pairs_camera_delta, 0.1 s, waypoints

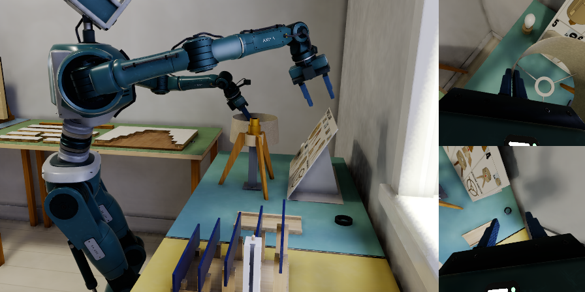R 308 -145 1210, 43 86 28, 87 -30 -39, 56. L 131 -127 1763, 53 72 44, 26 36 -90, 5. Base. Camera 553, 1 -96 -27

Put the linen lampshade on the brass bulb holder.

R: position x=+0 y=+0 z=-1 rotation rx=+0.0 ry=-0.5 rz=+0.1 | L: position x=+6 y=-49 z=-41 rotation rx=-0.2 ry=+3.2 rz=+1.4 grip=-5 | base forward=+0 left=+0 turn_left=+0.0
